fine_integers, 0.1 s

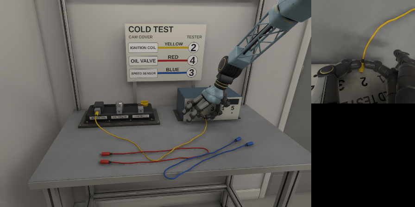R 795 -311 39, 23 23 -95, 26 92 28, 4, tips 0 -16 157, 30 94 176, 0 11 159, -30 98 175. Camera 162 384 498, 77 -50 -39, -54 -84 1
79541,-31148,3943,4359,28842,3857,413,0,-1643,15740,3034,9429,17625,0,1100,15938,-3034,9841,17520

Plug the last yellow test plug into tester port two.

80172,-30930,4276,4266,28849,3848,0,0,25,14640,3034,9417,17628,0,-1550,14090,-3034,9810,17535
